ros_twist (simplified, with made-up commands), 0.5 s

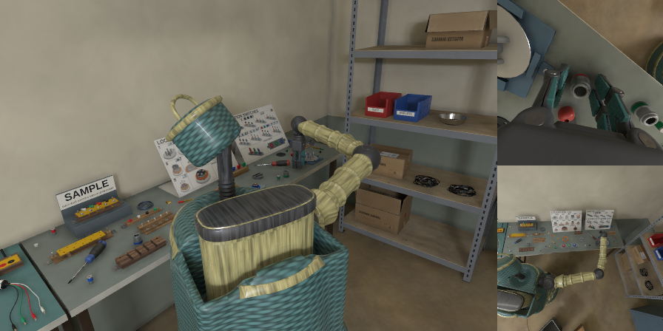R 746 -691 24, 0 0 -100, -61 79 0, 48. Base. Camera -663 253 735, 84 -38 -39, -43 -90 -6

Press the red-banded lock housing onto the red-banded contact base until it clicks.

twist: {linear: {x: 0.000, y: 0.001, z: -0.003}, angular: {x: 0.00, y: 0.00, z: 0.00}}
gripper: {position: 0.048}
cmd_vel: {linear: {x: 0.000, y: 0.000}, angular: {z: 0.000}}
